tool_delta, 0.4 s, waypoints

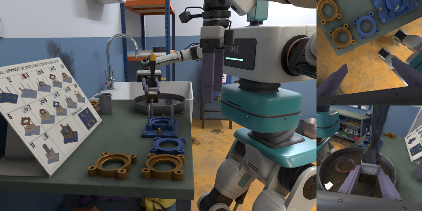R -36 260 1178, 13 42 -90, -99 -3 -16, 50. L 143 145 636, 0 100 0, 39 1 92, 128. Base. Camera 331, -1 27 96, 100 2 0

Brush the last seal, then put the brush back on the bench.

R502468500503499508490 L500500500 B500500500
